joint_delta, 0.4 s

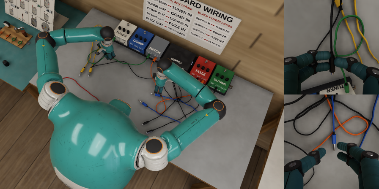R joints 87 48 -70 109 86 -90 -115, 422 -87 916, 0 -1 -100, -97 -25 0, 22, tips 0 -20 146, 12 19 147, -12 19 147. L joints 69 66 -56 107 -106 97 131, 462 293 893, 3 18 -98, 22 96 19, 6, tips 0 13 129, 12 -10 130, -12 -10 130. Torso joints 468. Base. Camera -135 -241 2087, 37 17 -91, 49 -87 4

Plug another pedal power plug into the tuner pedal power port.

R500500500501500500501501t500500500i500500500m500500500 L564371447287419531520494t500493496i500506497m500506497 B500500500
